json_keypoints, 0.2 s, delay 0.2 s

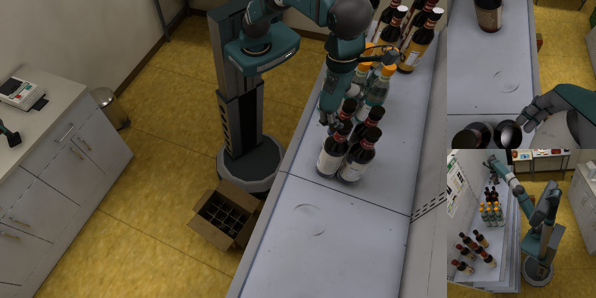R 666 -156 1543, 25 54 -80, 1 -83 -56, 55, tips 15 12 124, 21 82 125, 4 82 125. Base. Camera 900 -599 2104, -49 21 -85, 53 84 -10
{"arm": {"points": [635.8, -221.1, 1639.4, 665.7, -125.0, 1564.1, 666.1, -186.8, 1522.4], "thumb": [15.1, 12.0, 124.3], "index": [20.7, 81.6, 125.1], "middle": [4.3, 81.7, 125.4]}, "base": [0.0, 0.0, 0.000]}

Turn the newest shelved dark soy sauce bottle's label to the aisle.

{"arm": {"points": [603.6, -202.9, 1636.7, 684.1, -134.1, 1569.1, 645.7, -176.9, 1521.2], "thumb": [15.2, 11.4, 124.4], "index": [21.1, 81.8, 125.1], "middle": [4.3, 82.2, 125.0]}}
